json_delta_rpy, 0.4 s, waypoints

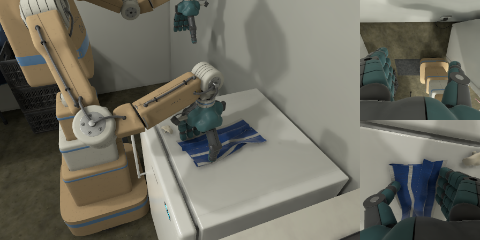R 420 -516 27, 1 1 -100, -13 99 1, 104, tips 0 -69 180, 43 61 183, 14 61 183, -14 61 183, -43 61 183. L 649 242 105, 1 0 -100, 0 -100 0, 156, tips 0 97 180, 43 -93 183, 14 -93 183, -14 -93 183, -43 -93 183. Camera 141 -1075 667, 25 71 -65, 94 -33 0

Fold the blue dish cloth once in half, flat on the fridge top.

{"right": {"position": {"x": -0.4, "y": 0.8, "z": 30.1}, "rotation": {"roll": 0.2, "pitch": 0.3, "yaw": -0.1}, "grip": 0.58, "thumb": {"thumb_x": 0.0, "thumb_y": 8.1, "thumb_z": 0.0}, "index": {"index_x": 0.0, "index_y": -2.3, "index_z": 0.0}, "middle": {"middle_x": 0.0, "middle_y": -2.3, "middle_z": 0.0}, "ring": {"ring_x": 0.0, "ring_y": -2.3, "ring_z": 0.0}, "little": {"little_x": 0.0, "little_y": -2.3, "little_z": 0.0}}, "left": {"position": {"x": 0.2, "y": -0.3, "z": 0.0}, "rotation": {"roll": -0.1, "pitch": -0.1, "yaw": 0.0}}}
